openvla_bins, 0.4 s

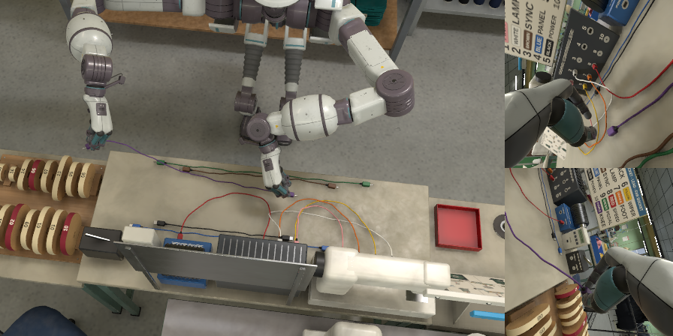R -531 -84 1715, -50 63 60, 43 78 -46, 3, tips 20 41 153, 24 73 155, 9 55 83. L 122 71 1814, 56 46 69, 8 -86 51, 8, tips 22 -38 153, 23 -79 155, 8 -55 93. Base. Camera 1757, 1 -42 -91

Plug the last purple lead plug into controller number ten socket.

128 128 128 128 128 128 1 128 128 128 128 128 128 128 128 128 133 136 161 126 133 140 19 128 128 128 128 128 128 128 128 128 128 128 128
